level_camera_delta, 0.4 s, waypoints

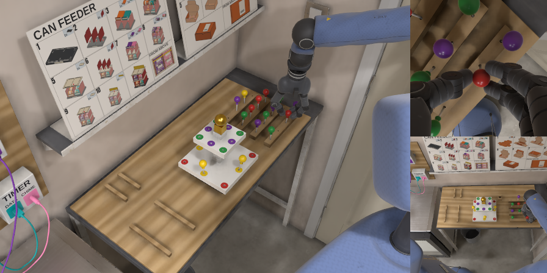R 310 1002 1125, 0 100 9, 100 0 -2, 14, tips 0 -18 176, 15 18 177, -15 18 177. Base. Camera 1091, 1 71 70, 100 -1 0

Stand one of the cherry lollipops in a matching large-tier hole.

R499451499500500500486t500509497i500492498m500494498 B500500500
